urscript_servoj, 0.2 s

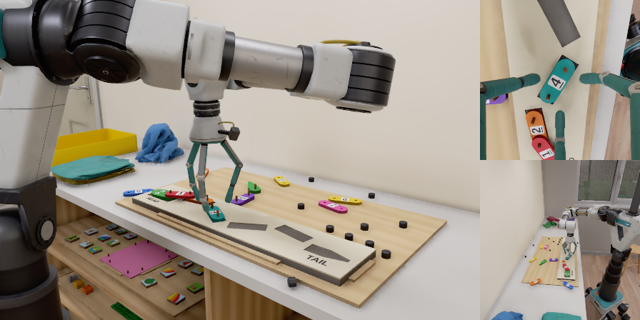R joints 55 74 -61 130 -103 91 115, 335 -264 63, 0 0 -100, -48 88 0, 66, tips 0 -40 199, 34 20 199, -34 20 200. Torso joints 339. Base. Camera -555 -499 409, 95 18 -26, 17 -98 -2
servoj([0.9547, 1.2868, -1.0560, 2.2673, -1.7896, 1.5939, 2.0057])
rq_move(159)
set_thumb([0.000, -0.040, 0.199])
set_index([0.034, 0.020, 0.199])
set_middle([-0.034, 0.020, 0.200])
set_torso([0.339])
set_base([0.000, 0.000, 0.0000])

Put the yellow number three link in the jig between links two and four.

servoj([0.9725, 1.2820, -1.0433, 2.2342, -1.7692, 1.6099, 1.9795])
rq_move(147)
set_thumb([0.000, -0.046, 0.199])
set_index([0.040, 0.023, 0.199])
set_middle([-0.039, 0.022, 0.200])
set_base([0.000, 0.000, -0.0001])
